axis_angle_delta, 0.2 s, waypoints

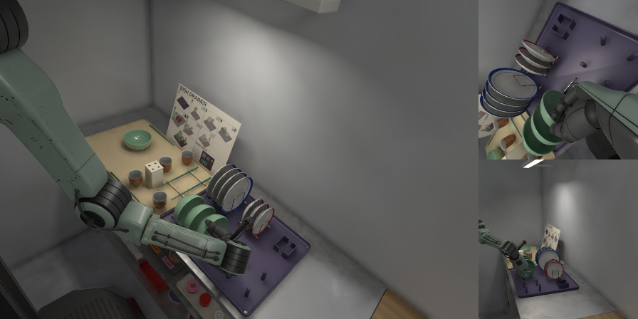R 481 -193 939, 7 97 -23, 44 -23 -87, 1, tips 20 46 149, 31 66 150, 8 65 150, -14 52 68. Base. Camera 60 -622 1729, 59 51 -63, 74 -65 16

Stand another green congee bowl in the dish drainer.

position: 0.0 0.0 0.0; rotation: 0.47 -0.87 -0.14 0.1; gripper: 0.3; thumb: 0.0 -0.1 0.0; index: 0.0 0.1 0.0; middle: 0.0 0.1 0.0; ring: 0.0 0.0 0.0
base: 0.0 0.0 0.0
